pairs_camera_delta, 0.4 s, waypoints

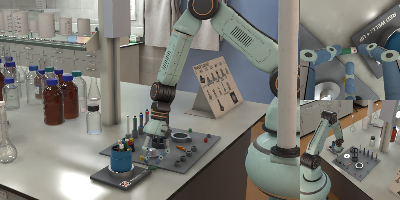R 4 219 1431, -17 98 1, -98 -17 5, 34, tips 0 -25 147, 22 13 147, -22 12 146. Base. Camera 1446, 1 -96 -27

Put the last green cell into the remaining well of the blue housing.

position x=+3 y=+26 z=+6 rotation rx=-0.4 ry=+0.0 rz=-0.1 grip=+1 thumb thumb_x=+0 thumb_y=+0 thumb_z=+0 index index_x=+0 index_y=+0 index_z=+0 middle middle_x=+0 middle_y=+1 middle_z=+0 | base forward=+0 left=+0 turn_left=+0.0
